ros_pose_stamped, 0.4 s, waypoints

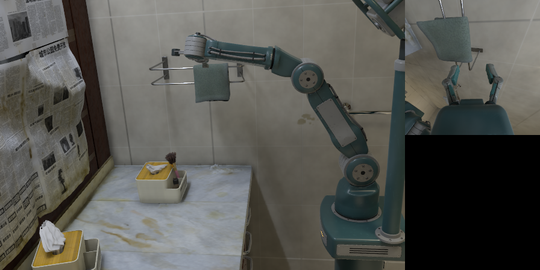R 541 -148 566, 0 -94 -34, -1 -34 94, 49. Base. Camera 276 1415 873, 18 -92 -36, -98 -16 -7
pose: {position: {x: 0.5414, y: -0.1484, z: 0.5656}, orientation: {x: 0.820, y: -0.002, z: 0.003, w: 0.573}}
gripper: {position: 0.0491}
base: {forward: 0.0000, left: 0.0000, turn_left: 0.000}

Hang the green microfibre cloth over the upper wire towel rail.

pose: {position: {x: 0.5418, y: -0.1503, z: 0.5651}, orientation: {x: 0.820, y: -0.001, z: 0.003, w: 0.572}}
base: {forward: 0.0000, left: 0.0001, turn_left: 0.000}
